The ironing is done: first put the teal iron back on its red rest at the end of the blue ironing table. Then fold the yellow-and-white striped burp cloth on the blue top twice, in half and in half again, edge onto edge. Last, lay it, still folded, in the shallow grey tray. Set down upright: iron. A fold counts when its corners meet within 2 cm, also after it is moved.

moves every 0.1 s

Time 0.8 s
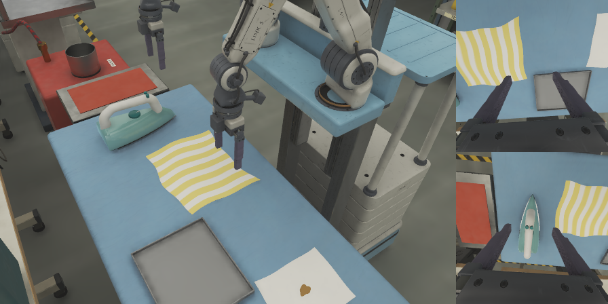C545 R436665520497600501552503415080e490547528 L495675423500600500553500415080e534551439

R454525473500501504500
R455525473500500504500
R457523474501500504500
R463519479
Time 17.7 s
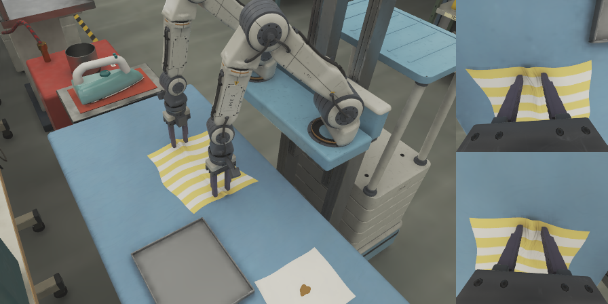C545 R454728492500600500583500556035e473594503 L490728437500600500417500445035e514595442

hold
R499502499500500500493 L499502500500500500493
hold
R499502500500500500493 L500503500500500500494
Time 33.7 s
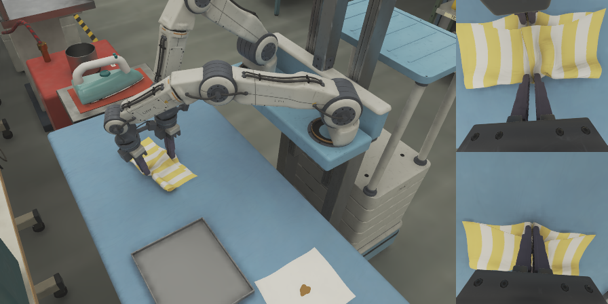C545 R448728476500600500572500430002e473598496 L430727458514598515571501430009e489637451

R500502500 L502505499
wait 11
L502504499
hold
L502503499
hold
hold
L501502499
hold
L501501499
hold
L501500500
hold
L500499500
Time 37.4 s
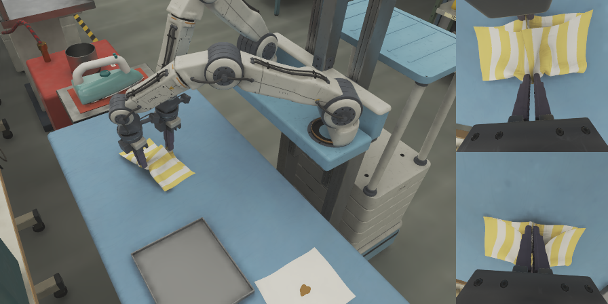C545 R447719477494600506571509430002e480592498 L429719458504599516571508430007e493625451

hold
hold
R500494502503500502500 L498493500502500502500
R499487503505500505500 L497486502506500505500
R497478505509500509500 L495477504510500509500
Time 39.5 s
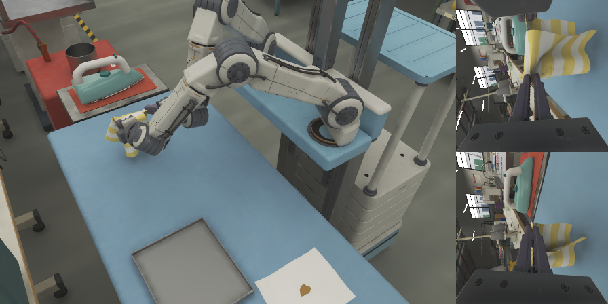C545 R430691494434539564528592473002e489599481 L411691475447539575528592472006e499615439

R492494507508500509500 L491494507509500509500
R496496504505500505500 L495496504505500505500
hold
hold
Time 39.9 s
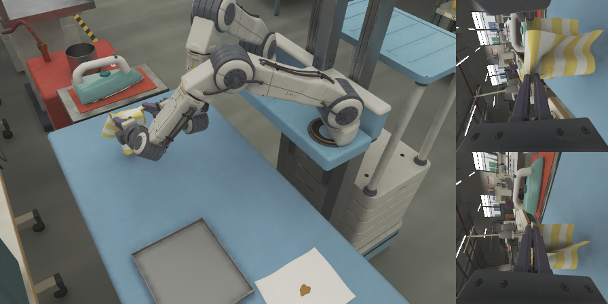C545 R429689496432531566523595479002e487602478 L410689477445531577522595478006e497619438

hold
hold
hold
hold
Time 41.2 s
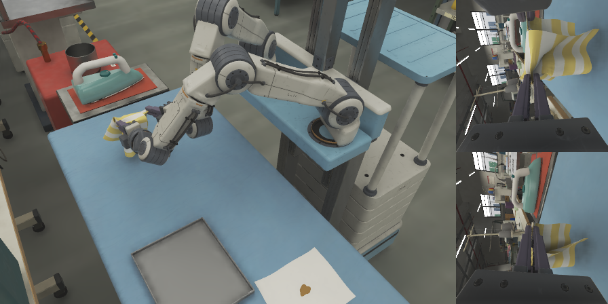C545 R433691492432531566523595479002e489604475 L414691473444531577522595478006e498618436

R531511472 L530511471
R532509470 L531510469
R532507470 L532507469
R532506470 L532506469
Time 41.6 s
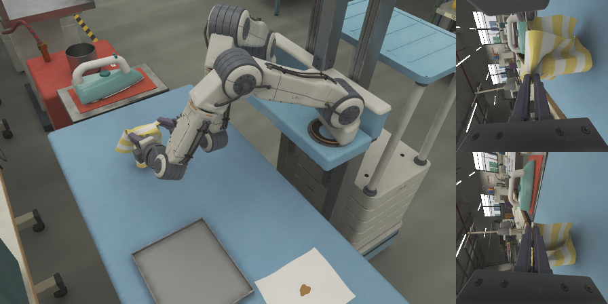C545 R443695482432531566523595479002e497608468 L424695463444530577522595479006e501616429

R533505469 L533505469
R533505470 L532505469499500499500
R532506470497500497500 L532507469497500497500
R531509471494501494500 L531509470494500493500
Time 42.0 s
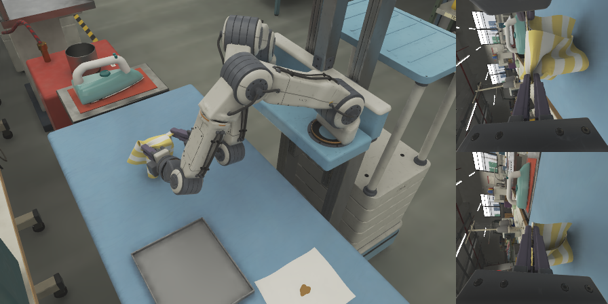C545 R454697471432532566523595478002e505612463 L435697452444531577523595478006e505614421

R529510473490501489500 L529511472490500490500
R526511475487500487500 L526512475488500487500
R520510481488500488500 L520510480488500488500
R515508486490500491500 L514507485491500490500
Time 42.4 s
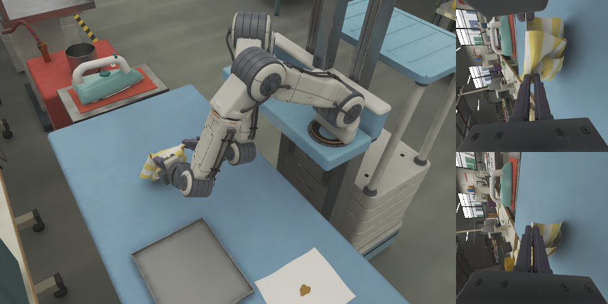C545 R463700462437549561535587466002e510609465 L444700443449547572534588467006e511609418

R508505492495500494500 L508504490494500494500
hold
hold
hold
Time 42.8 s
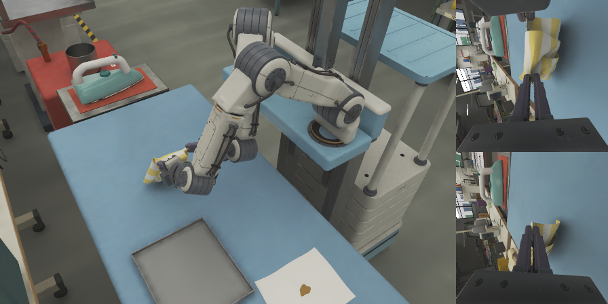C545 R465701460440554559539584462002e510608465 L447701441452553570539584462006e512607418

hold
R503502498498501498500 L503502498498500498500
R507504494495501495500 L506505494495500495500
R512509489491501491500 L511510489491500491500
R516514485488500488500 L515514485488500488500
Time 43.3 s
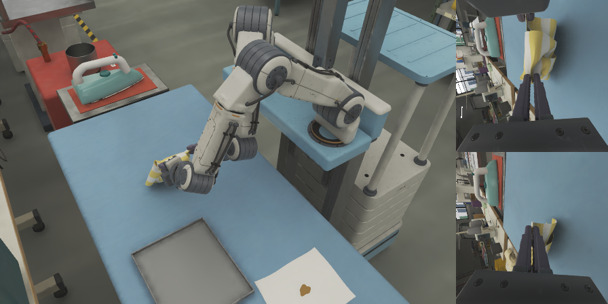C545 R467703458443560556543580458002e510606466 L448703439455559567543580458006e513606419

R519520483486500486500 L518519482486500485500
R520523483485500484500 L519523481485500484500
R520526483485500483500 L518525481484500484500
R519527483485500483500 L518526482484500484500
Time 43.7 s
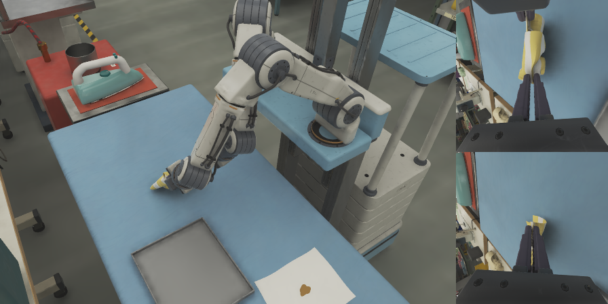C545 R474710452455578544556563446002e510603469 L455710433467577555555563446006e514603421

R519527483485500484500 L517526482484500484500
R518525483485500484500 L516525483484500484500
R516523485485501484500 L515524484485500485500
R514521487486501485500 L513521486485500486500
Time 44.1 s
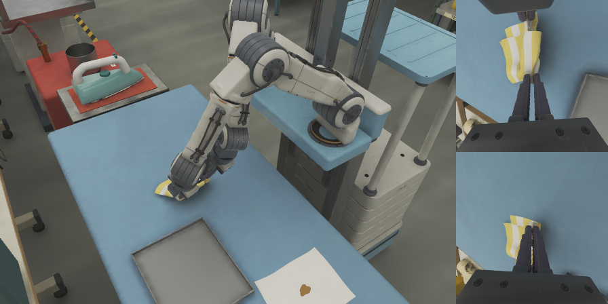C545 R480719446471591529565541437002e507602470 L461719427483590540565541436006e512604423

R512517490488500487500 L511517489488500488500
R509512493491500491500 L507512492491500491500
L504506495495500495500
R502503499498500497500
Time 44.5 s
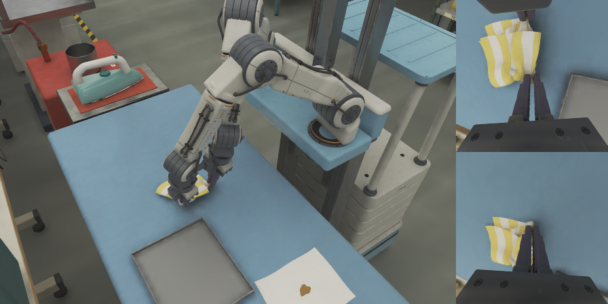C545 R483724443482597518569525432002e504601471 L464724424494595529569525432006e509606425

hold
hold
hold
R499491503500500500500 L498491502499500500500
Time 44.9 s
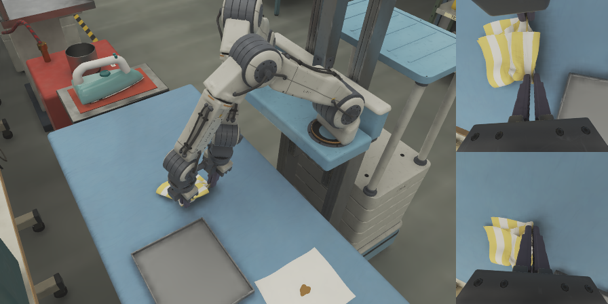C545 R483724442483597517569524432002e504601472 L464724424495596528569524432006e509606425

R497482505500500499500 L496482504
R495472507499500498500 L493472507498500499500
R493468509498500498500 L492468508497500498500
R490467510497500497500 L489467510497500497500
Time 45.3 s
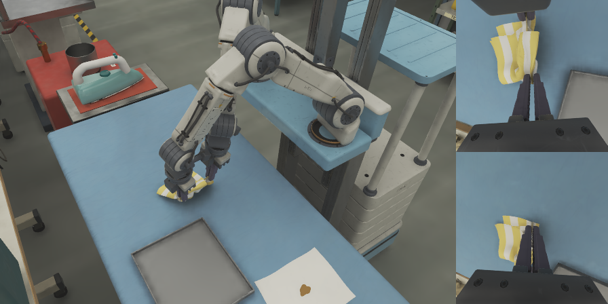C545 R481717444485598515570521432002e504596477 L462717425496596526569522431006e511602429

R489467513497500496500 L488467512496500496500
R486470514497500495500 L485469514496500496500
R485472516496500495500 L484471516496500496500
R486476515496500496500 L485474515496500496500
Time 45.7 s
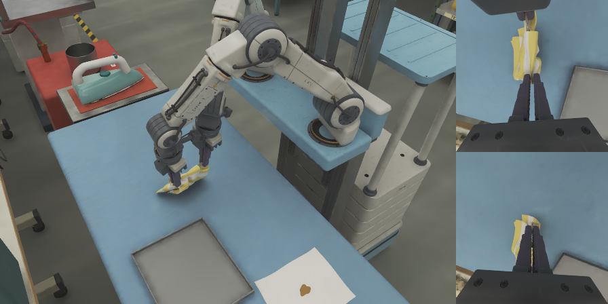C545 R477706449489599510571515431002e502588487 L458706430500598522570515431006e512599435

R488480513497500496500 L487479513496500496500
R492487508 L492486508
L496493504
hold
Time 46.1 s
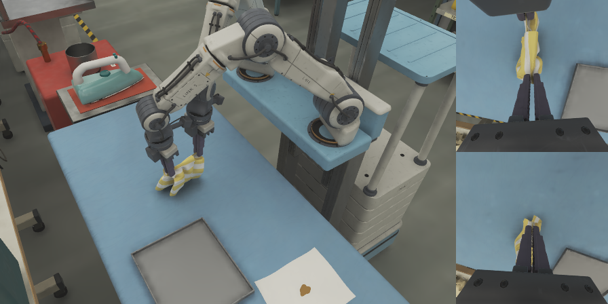C545 R473700452493599508571510431002e501585494 L454701433504598518571510430006e512598438

hold
hold
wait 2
R499491502501500502500 L497490503502500502500
R495481505503500503500 L494480506504500504500
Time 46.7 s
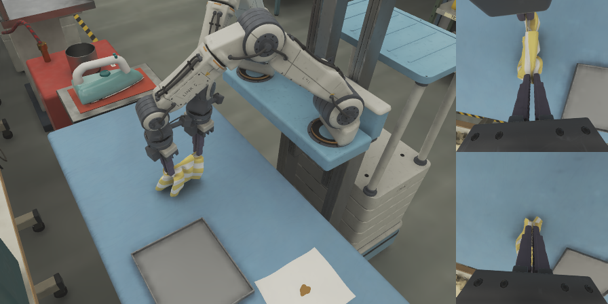C545 R473699452492599508571512431002e501585494 L454699433503598519571511430006e512598438

R487475513505500505500 L486474513506500506500
R479477521507500507500 L478476521508500507500
R470486529507500507500 L470484530508500507500
R465493534507500507500 L464491535508500507500
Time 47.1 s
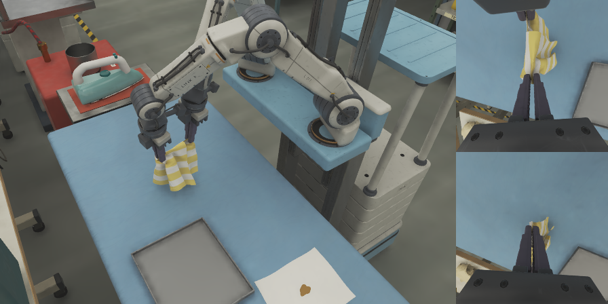C545 R465692460485598515570522432002e502582499 L447692441496596527570522432006e513596439

R462498537507500507500 L461497538507501507500
R461500538508500507500 L461500538507500507500
R462501539508500507500 L461499539507500508500
R461501538507500507500 L461499538507500508500
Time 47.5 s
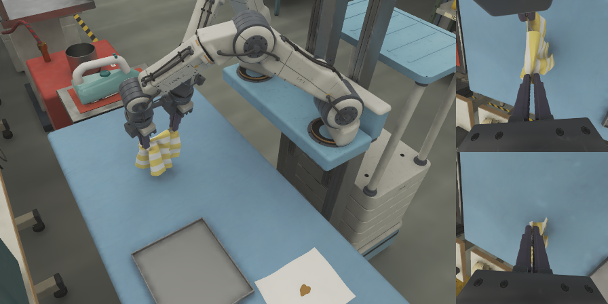C545 R452692473477595523568532434002e499582502 L433691454488593535567533434006e508601443

R461501538507500507500 L461500538507500507500
R461500538507500508500 L461500538507500507500
R461500538507500508500 L461500537507500507500
R462500537507500507500 L462499536507500507500
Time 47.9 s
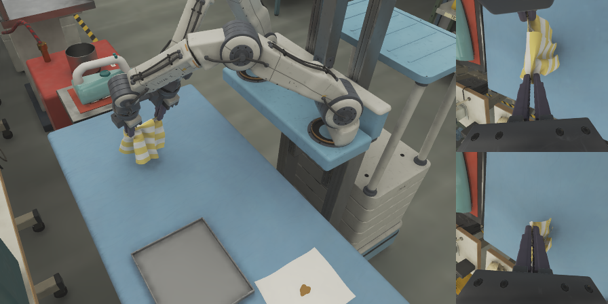C545 R439691486469590530565543437002e495582504 L420691467481589542564543437006e501609447

R467500532506500506500 L467499531506500507500
R474501526505500505500 L474499525505500505500
R484500516 L484499515503499504500
hold
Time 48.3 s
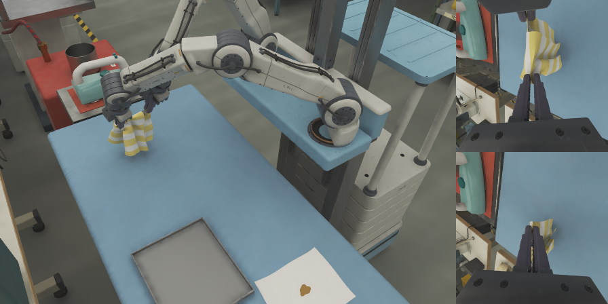C545 R431692494465587535562549440002e491583506 L412691475477585547562550439006e497616449

hold
hold
hold
hold
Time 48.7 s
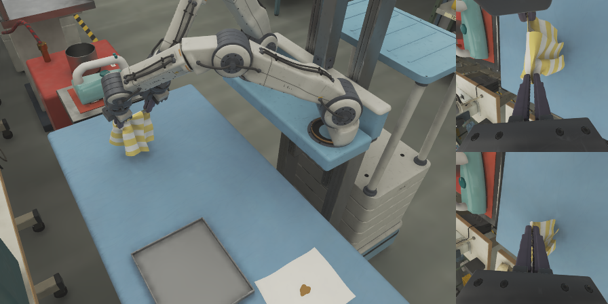C545 R430692494464587535562550440002e491583506 L411691475476585547562551440006e497615450

hold
hold
hold
hold
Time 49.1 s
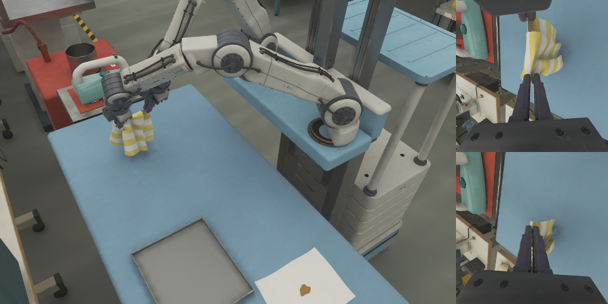C545 R430692494464587535562550440002e491583506 L411691475476585547562551440006e497615450

hold
hold
hold
hold
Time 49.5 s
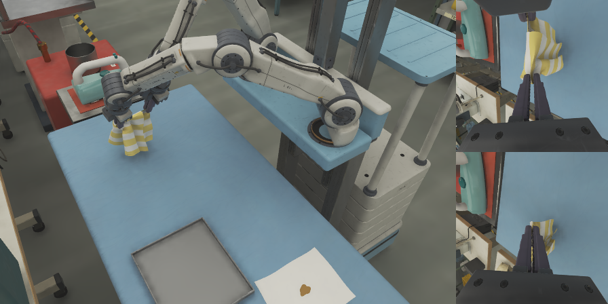C545 R430692494464587535562550440002e490583506 L411691475476585547562551440006e497615450

hold
hold
hold
hold
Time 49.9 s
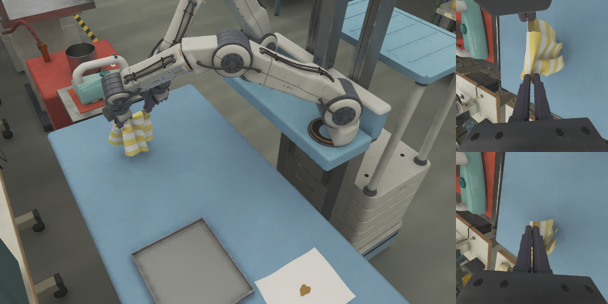C545 R430692494464587535562550440002e490583506 L411691475476585547562551440006e497615450

hold
R497500505500497500500 L500499503500497500500
R494500511500493500500 L500499506499493500500
R490499519500487500500 L500499511499487500500
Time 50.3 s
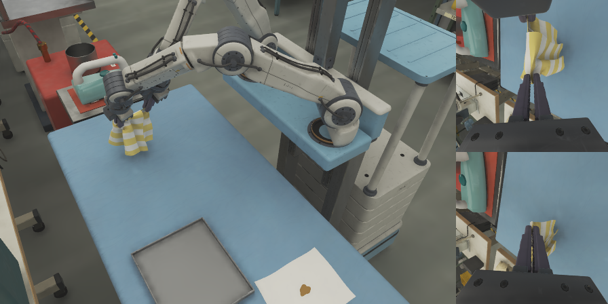C545 R429692496463587533565550443002e491582507 L411691476474585545564550442006e497614450

R488499523500484500500 L500500513499483500500
R492502517500483500500 L504503507500483500500
R498506507501486500500 L508506498500486500500
R507509491501491500500 L513510485500491500500
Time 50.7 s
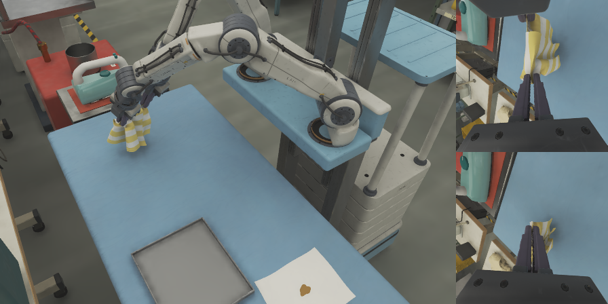C545 R427693501457587526575550456002e492580512 L413692478466585539574550455006e501608453

R513512479 L516512476
R517512471500499500500 L517512470
R518511468 L518510467
R518508468 L518508467
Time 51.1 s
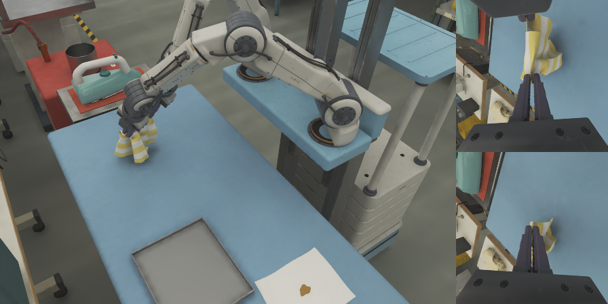C545 R432697491457587525575550457002e492582506 L419696468465585539575550457006e504605449

R519507468 L518507467
R519507468 L518507466
R520507468 L518506467
R520507468 L519507468
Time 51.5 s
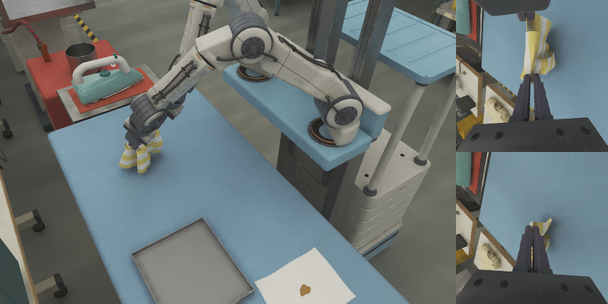C545 R439699480457587525575550457002e493584499 L425699457465585539575550457006e506603443

R521509469 L520509469
R521511471 L521510470
R522512473 L522512471
R521512477 L520511475
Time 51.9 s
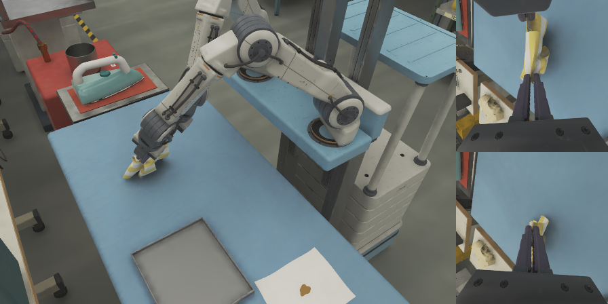C545 R446703470457587525575550457002e495588492 L432702447465585539575550457006e509601438

R518510480 L517510479
R512507488 L511507487
hold
hold
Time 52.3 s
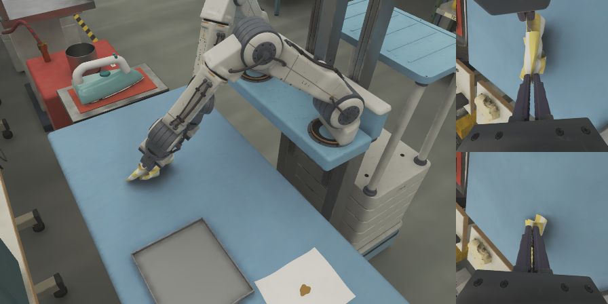C545 R450705465457587525575550457002e497590487 L436705442465585539575550457006e510601434

hold
R505505496501500502500 L504505495500500501500
R510510492502500503500 L510510491501500503500
R517516486503500505500 L516516485502500505500
R520518484504500506500 L519519483503499506500
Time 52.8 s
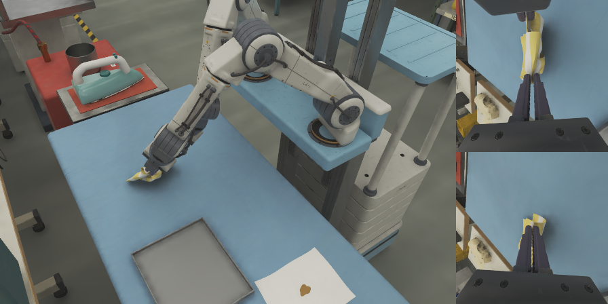C545 R452707464455585526574552458002e498592483 L438707440464584539574552457006e511601432

R522520483504500507500 L520520482504500507500
R522521483504500507500 L521520482504500507500
R521521484504500508500 L520520482504500508500
R519520485505500508500 L519520483504499509500
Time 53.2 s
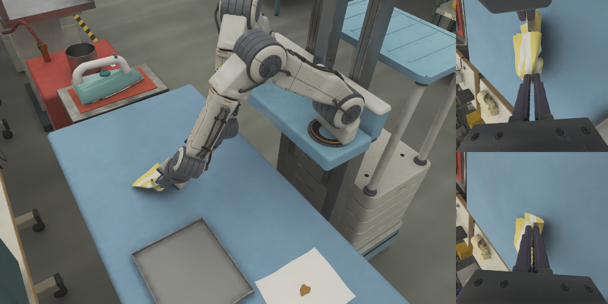C545 R460715457447579530569561461002e503600473 L446714434456579544569561460006e511604425

R518520486505500509500 L517519484504499509500
R518519486505500509500 L517519485505499509500
R518517486505500509500 L517516485505500509500
R519514485504500508500 L518514484505500508500
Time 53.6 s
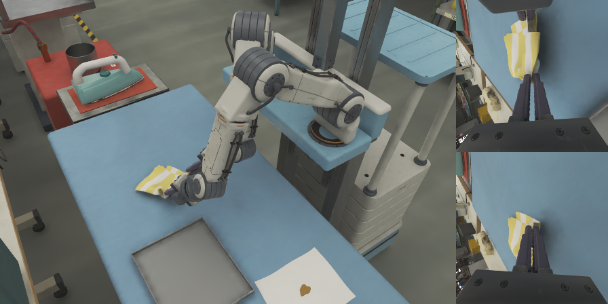C545 R466721452439571535562570465002e510611463 L452721428448571548562570464006e512610416

R519510485503500506500 L518509483503500507500
R520507485503500504500 L518506483502500505500
R519504486502500503500 L517503484502500504500
R517503487502501503500 L516503486502500503500
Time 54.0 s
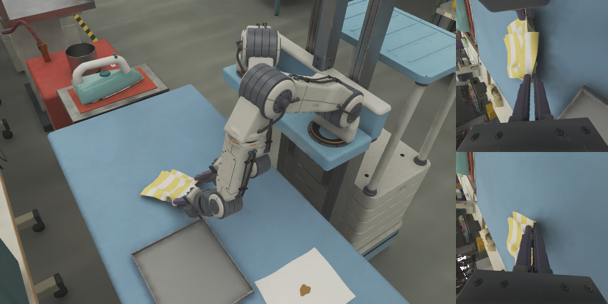C545 R472724446434566537558575468002e516618459 L459724423444566551557575466006e515613408

R512502492 L511501491
hold
hold
R500500501
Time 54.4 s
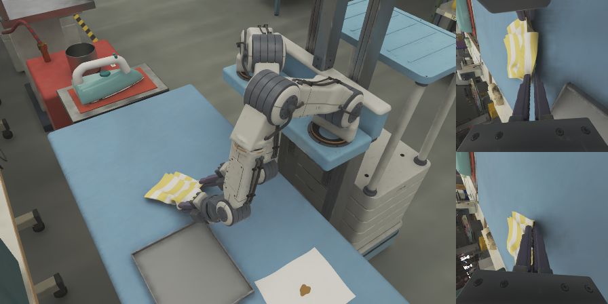C545 R475725444433564538556577468002e519620457 L462724420443564551556576467006e517614405

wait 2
R500498501
R500497501500500500513
hold
L499500500500500500495
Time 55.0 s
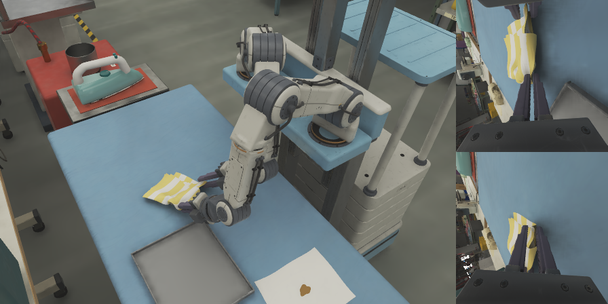C545 R475724444433564538556577468015e519620458 L462724420443564551556576467003e517614405

hold
R500499499
R505493496
R511487494500500499500
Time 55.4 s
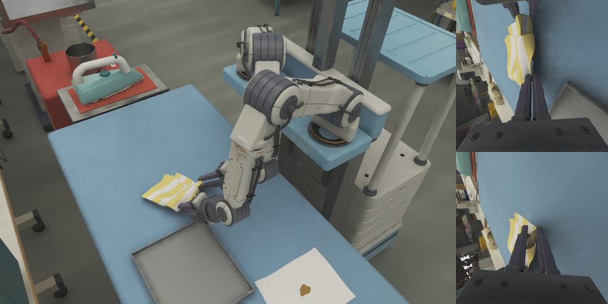C545 R476723443434564538556576468015e519620458 L461724420443564551556576467002e517614405

R515481493500498496500
R514479495499495493500
R508482500498492488500
R501486504497489484503
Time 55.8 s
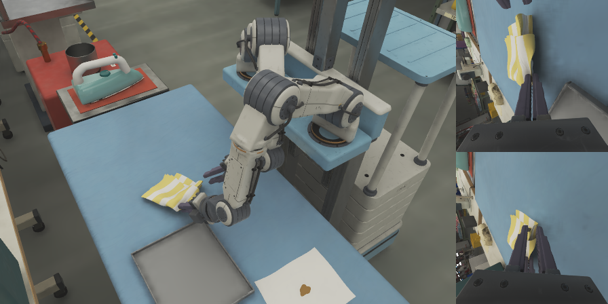C545 R480716442438571533565570471015e520612462 L462724420443564551556576467002e517614405

R496490508496488482500
R494492510496487481500
R493493511496487481500
R493493512496487480500
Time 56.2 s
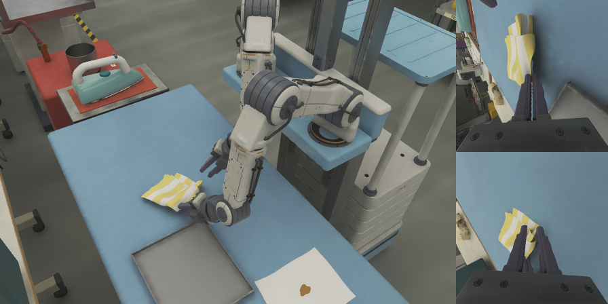C545 R478713445451585520583552479018e514599472 L462724420443564551556576467002e517614405

R493492512496487480500
R493492511496487481500
R493492511496487481500
R493493511496487481503
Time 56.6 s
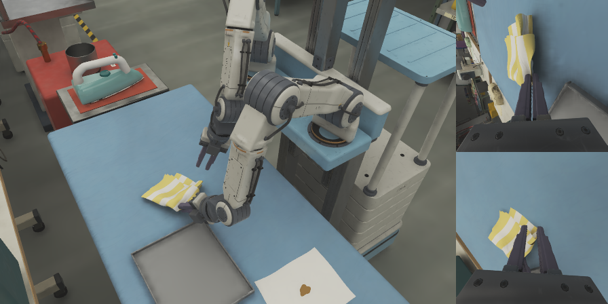C545 R476711449470595509595530491018e507591482 L462724420443564551556576467002e517614405

R493494510495487482500
R492495509493486482504
R491497508491485484500
R490498507489485484500
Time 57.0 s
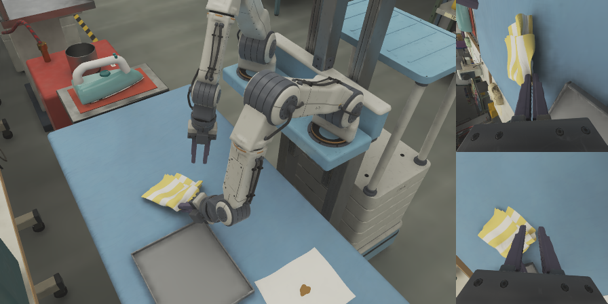C545 R473709453490599497599510505023e500586491 L461724420443564551556576467002e517614405

R489500504488486486500
R489501502487486487505
R488504500485486489500
R488505499483487490504
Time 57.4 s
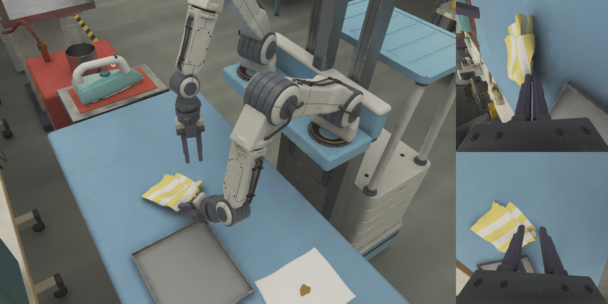C545 R469710454507598481598497521032e492586496 L462724420443564551556576467002e517614405

R487507498482488491500
R487507497481488491503
R487508496481488492500
R486508495481489492504
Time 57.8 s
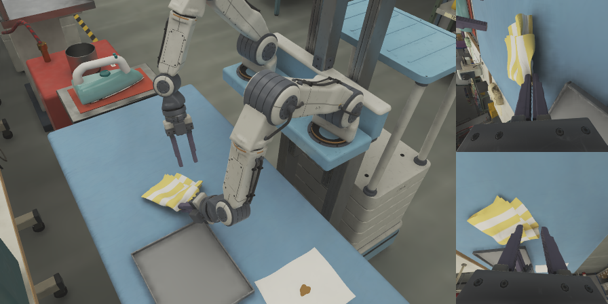C545 R465713453521590462593493535039e481590499 L461724420443564551556576467002e517614405

R487508495481489492500
R487507496481489492503
R487507497481489492500
R487507497481489492503
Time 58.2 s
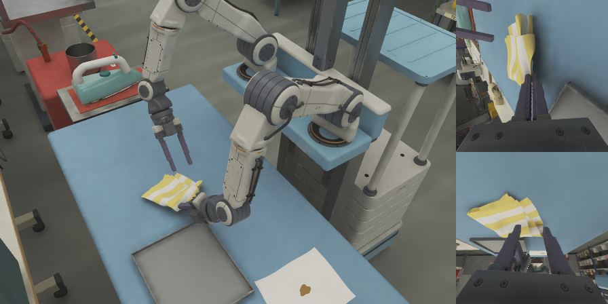C545 R460715451535577447587493548045e468599501 L462724420443564551556576467002e517614405

R487507498482488492500
R487507498482488491504
R488506499483488491500
R488506500484490492500
